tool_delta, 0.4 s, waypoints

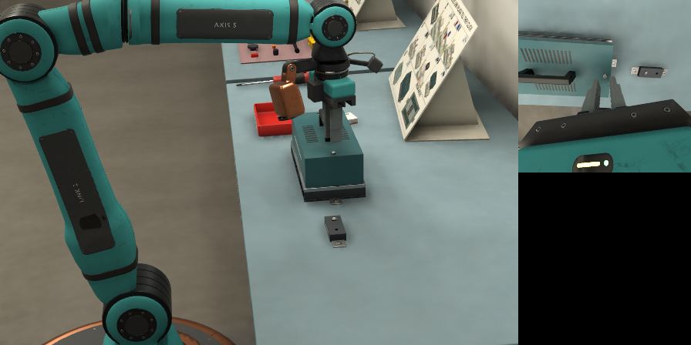R 109 644 1497, 0 100 0, 35 0 -94, 18. Base. Camera 782, -2 43 90, 100 5 0

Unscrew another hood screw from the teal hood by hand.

R500500530
